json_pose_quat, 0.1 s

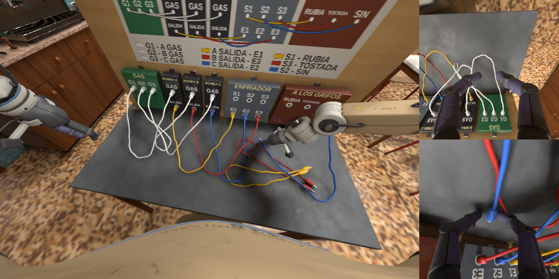R 473 -260 16, 42 17 -89, -38 92 0, 27, tips 0 -22 146, 0 22 146. L 339 363 241, 21 -4 -98, 17 99 0, 27, tips 0 22 146, 0 -22 146. Base. Head 0 54. Camera 92 1 567, 58 0 -81, 0 -100 0
{"right": {"position": [0.473, -0.260, 0.016], "rotation": [0.231, -0.189, 0.953, 0.045], "gripper": 0.027, "thumb": [0.000, -0.022, 0.146], "index": [0.000, 0.022, 0.146]}, "left": {"position": [0.339, 0.363, 0.241], "rotation": [0.106, 0.085, 0.991, -0.011], "gripper": 0.027, "thumb": [0.000, 0.022, 0.146], "index": [0.000, -0.022, 0.146]}, "base": [0.000, 0.000, 0.000], "head": [-0.001, 0.944]}

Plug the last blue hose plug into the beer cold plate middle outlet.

{"right": {"position": [0.472, -0.260, 0.014], "rotation": [0.230, -0.189, 0.954, 0.045], "gripper": 0.021, "thumb": [0.000, -0.017, 0.146], "index": [0.000, 0.018, 0.147]}, "left": {"position": [0.340, 0.363, 0.241]}, "head": [-0.002, 0.942]}
